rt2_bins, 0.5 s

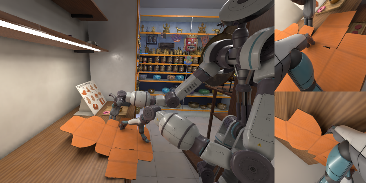R 788 -79 964, -2 97 23, 17 23 -96, 119, tips 21 -44 130, 30 160 131, 6 161 131. L 624 7 833, 10 -3 -99, -82 57 -10, 119, tips 21 44 130, 30 -160 131, 5 -162 129. Base. Camera 601 792 1316, 1 -98 -22, -100 -2 3

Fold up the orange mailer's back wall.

0 106 122 163 144 138 131 0 128 128 128 128 128 128 127 126 129 128 128 126 127 130 128 0 128 128 128 128 128 128 127 129 129 128 128 128
